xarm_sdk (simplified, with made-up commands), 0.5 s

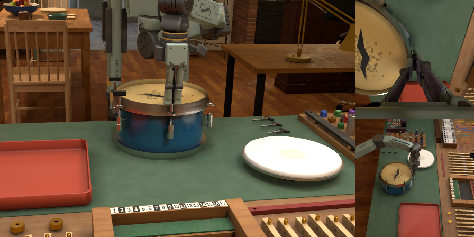R 835 -63 181, 0 0 -100, 100 -1 0, 7. Base. Camera 2029 -320 554, -92 21 -33, 21 98 4
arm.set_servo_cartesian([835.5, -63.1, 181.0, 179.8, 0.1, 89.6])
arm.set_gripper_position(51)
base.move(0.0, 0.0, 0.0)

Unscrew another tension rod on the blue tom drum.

arm.set_servo_cartesian([835.5, -63.1, 181.0, 179.8, 0.1, 124.2])
arm.set_gripper_position(2)
base.move(0.1, 0.0, 0.0)
